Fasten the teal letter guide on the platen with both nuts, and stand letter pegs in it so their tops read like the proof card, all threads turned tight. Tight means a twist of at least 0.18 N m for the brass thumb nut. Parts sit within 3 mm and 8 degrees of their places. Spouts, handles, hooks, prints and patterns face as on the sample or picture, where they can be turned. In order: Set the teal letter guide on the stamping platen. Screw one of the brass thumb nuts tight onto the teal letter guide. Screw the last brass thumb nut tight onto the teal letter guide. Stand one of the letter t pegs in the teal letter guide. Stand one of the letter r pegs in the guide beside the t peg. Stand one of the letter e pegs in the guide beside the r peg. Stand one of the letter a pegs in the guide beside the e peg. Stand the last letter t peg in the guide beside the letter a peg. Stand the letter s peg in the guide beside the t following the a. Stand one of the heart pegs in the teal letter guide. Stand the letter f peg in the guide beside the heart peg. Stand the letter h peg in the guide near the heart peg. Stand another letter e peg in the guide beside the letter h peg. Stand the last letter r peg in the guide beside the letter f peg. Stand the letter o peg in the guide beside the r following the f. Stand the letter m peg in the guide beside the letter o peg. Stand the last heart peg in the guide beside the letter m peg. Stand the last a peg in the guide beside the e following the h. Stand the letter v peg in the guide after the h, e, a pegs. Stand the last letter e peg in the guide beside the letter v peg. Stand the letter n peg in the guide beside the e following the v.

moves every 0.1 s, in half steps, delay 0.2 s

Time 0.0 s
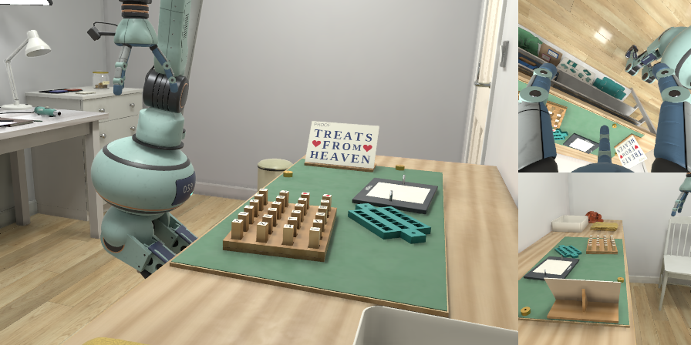C514 R433523542500600501529499596142t500418647i571541647m429541647e445446626

hold
B501499500
B503495499
B505489499
B507484499
B510479498
B512475497
B514472497
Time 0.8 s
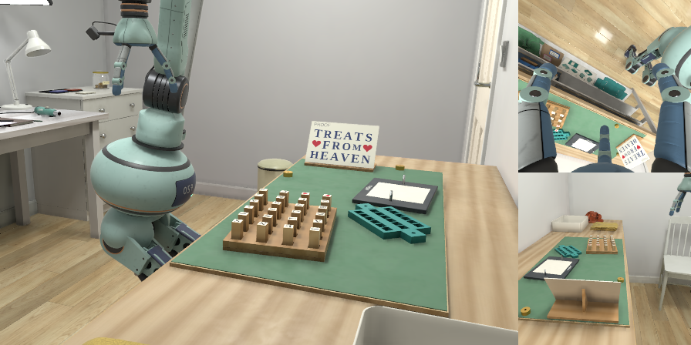C514 R433523537500600501529499596142t500418647i571541647m429541647e445446621

B515469497
B516466496
B517465496
B517465496
B517464496
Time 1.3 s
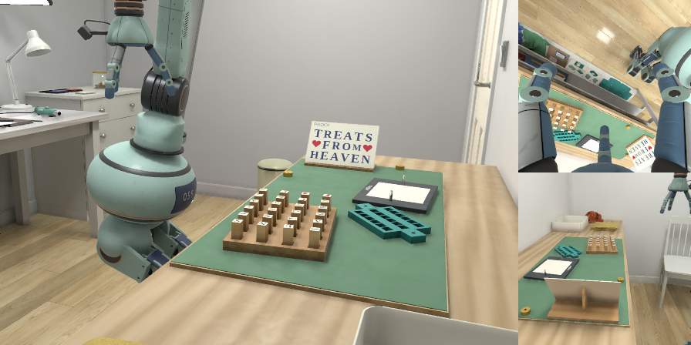C514 R435523520500600501530499595142t500418647i571541647m429541647e448446603

B517465496
B517466496
B515469497
B514472497
B512475497
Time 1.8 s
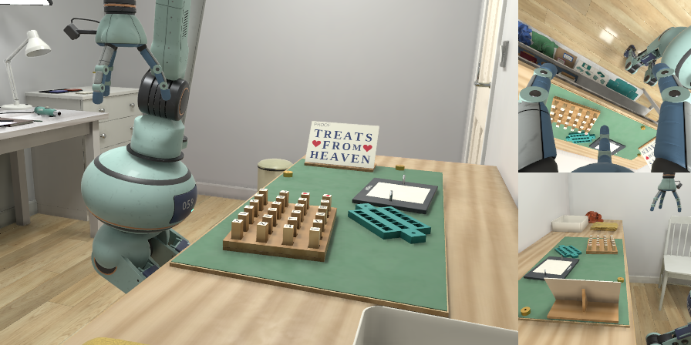C514 R436523498501600501532499595142t500418647i571541647m429541647e450446582

B510479498
B508484499
B505489499
B502495499
hold
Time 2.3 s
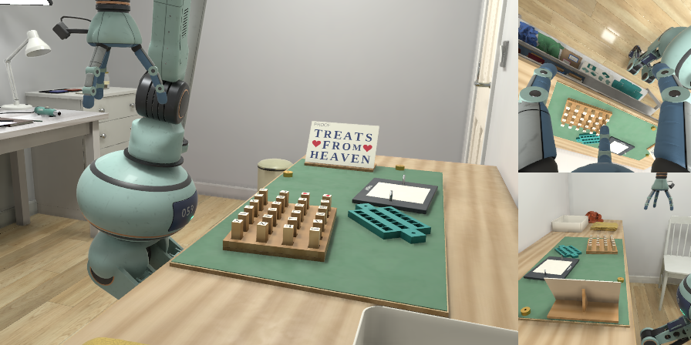C514 R437523484501600501533499595142t500418647i571541647m429541647e452446567

hold
hold
hold
R512504500500508500500t500505500i496498500m504498500
R526506502500514500500
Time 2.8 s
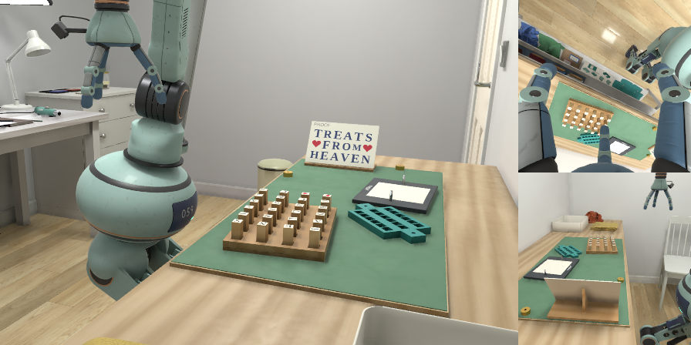C514 R437523483500600501533499595142t500418647i571541647m429541647e452446566

R550512504500506500500i496498500m504498500
R572518506500496500500t500501501i498499501m502499501
R590524508500498500500t500511503i485491504m515491504
R602526508500506498500t500503501i494497502m506497502
R608528508500508498500t500512502i483490503m517490503
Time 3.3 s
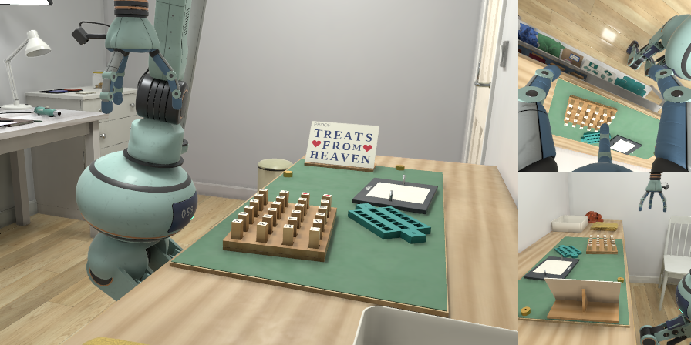C514 R447526484500600501537499593137t500423647i566538647m434538647e454446568

R608528508500508498500t500496498i507504497m493504497
R606526510500510498500t500503500i497498500m503498500
R608526508500510498500t500493497i511506496m489506496
R608528508500508498500
R606528508498508498500
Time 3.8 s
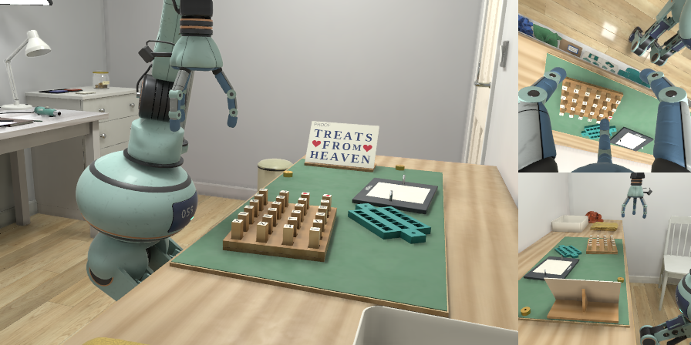C514 R473532486500600501542499591117t500430649i557533650m443533650e459447567

R608528508500510498500
R606528508500508498500t500499500
R608528508500508498500
R606528508500510498500
R606528508500510498500
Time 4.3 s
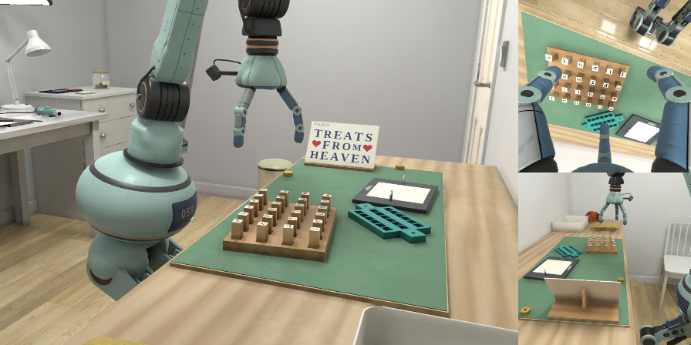C514 R505541488499600501550500586133t500425646i564537646m436537646e468451561

R608528508500508498500
R608528508500508498500
R606528508500508498500
R606528508500508498500
R604528508500508498500
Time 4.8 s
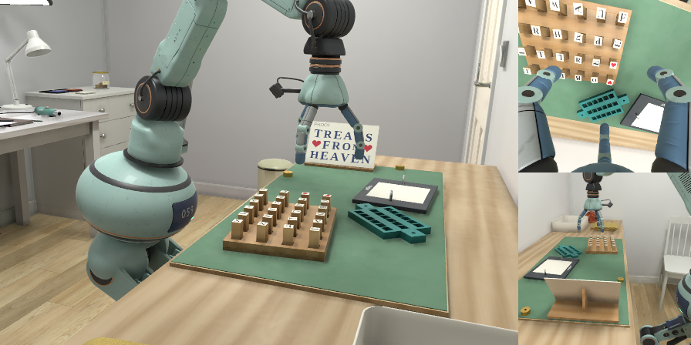C514 R535548491499600501558500582133t500425646i565537646m435537646e481461553

R594528508498508500500
R582528506498508500500
R560530504
R538534502500502498500
R518528500
